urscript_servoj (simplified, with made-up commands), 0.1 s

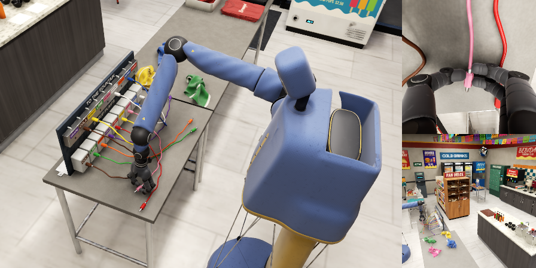R joints 97 10 -126 103 -51 -2 15, 672 60 7, 3 6 -100, -97 26 -1, 8, tips 0 -16 157, 15 13 159, -15 16 160. Torso joints 762. Base. Camera 150 1082 1547, 16 -69 -71, -95 -30 8
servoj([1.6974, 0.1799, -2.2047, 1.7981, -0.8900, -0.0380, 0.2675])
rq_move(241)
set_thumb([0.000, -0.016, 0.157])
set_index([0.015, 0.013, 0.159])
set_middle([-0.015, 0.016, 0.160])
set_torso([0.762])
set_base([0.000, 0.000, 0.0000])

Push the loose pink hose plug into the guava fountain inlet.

servoj([1.7288, 0.1493, -2.1748, 1.8130, -0.9415, -0.0052, 0.3156])
rq_move(255)
set_thumb([0.000, 0.006, 0.142])
set_index([0.015, -0.005, 0.149])
set_middle([-0.015, -0.006, 0.147])
